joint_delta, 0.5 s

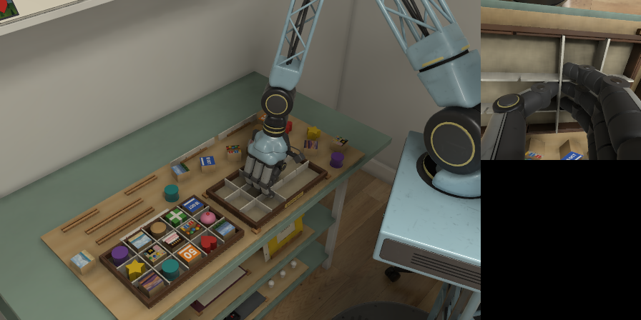R joints 28 41 15 133 -29 7 -58, 506 -85 43, 3 10 -99, 34 93 11, 1, tips 0 -15 175, 30 10 177, 0 10 178, -30 9 177. Torso joints 558. Base. Camera 170 917 987, 30 -72 -63, -92 -40 2

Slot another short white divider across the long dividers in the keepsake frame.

R500500500500500501500510t500495500i500505500m500505500r500506500 B500500500
